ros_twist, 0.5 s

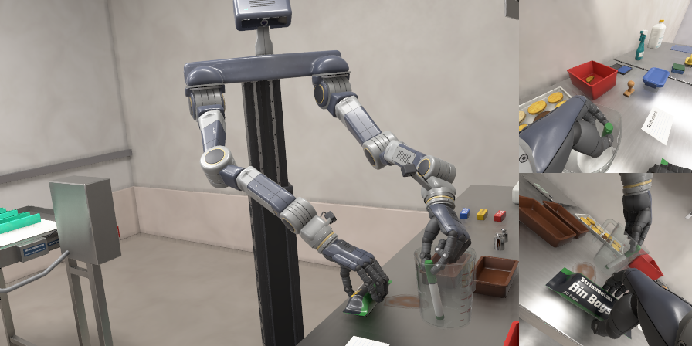R 661 85 34, 14 16 -98, 64 74 21, 56, tips 15 11 125, 21 82 125, 4 82 126, -12 83 122, -28 84 110. L 767 187 126, 15 -55 -82, -96 -27 0, 5, tips 13 -34 123, 16 -61 125, 7 -45 63, -10 -43 56, -22 -42 51. Camera 1640 -267 531, -97 13 -19, 15 98 -9

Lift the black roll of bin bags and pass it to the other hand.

right_twist: {linear: {x: 0.000, y: 0.000, z: 0.000}, angular: {x: 0.00, y: 0.00, z: 0.00}}
right_gripper: {position: 0.031}
right_thumb: {thumb_x: 0.002, thumb_y: 0.017, thumb_z: -0.003}
right_index: {index_x: 0.000, index_y: -0.007, index_z: -0.001}
right_middle: {middle_x: 0.000, middle_y: -0.001, middle_z: -0.001}
right_ring: {ring_x: 0.000, ring_y: -0.004, ring_z: 0.001}
right_little: {little_x: 0.000, little_y: -0.008, little_z: 0.000}
left_twist: {linear: {x: 0.000, y: 0.000, z: 0.000}, angular: {x: 0.00, y: 0.00, z: 0.00}}
left_gripper: {position: 0.010}
left_thumb: {thumb_x: -0.002, thumb_y: 0.018, thumb_z: 0.003}
left_index: {index_x: -0.002, index_y: -0.018, index_z: 0.003}
left_middle: {middle_x: 0.000, middle_y: 0.000, middle_z: 0.000}
left_ring: {ring_x: 0.000, ring_y: 0.000, ring_z: 0.000}
left_little: {little_x: 0.000, little_y: 0.000, little_z: 0.000}
